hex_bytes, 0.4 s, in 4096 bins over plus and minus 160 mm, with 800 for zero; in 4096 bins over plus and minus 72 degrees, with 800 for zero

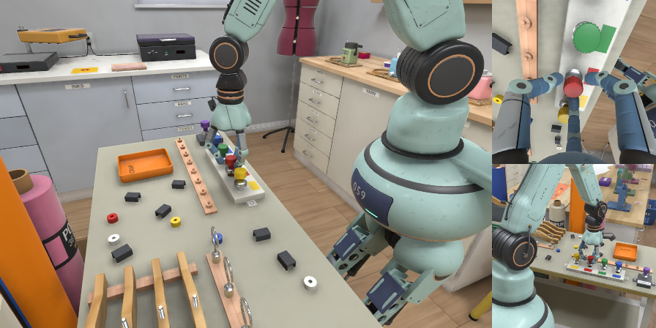R -34 345 631, 0 100 0, 100 0 7, 37, tips 0 -27 147, 23 13 147, -23 13 147. Base. Camera 412, 0 50 87, 100 -1 0

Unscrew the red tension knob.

7F37FA80180480B7A3D5C8008588037A67C980085A7C9800800800800
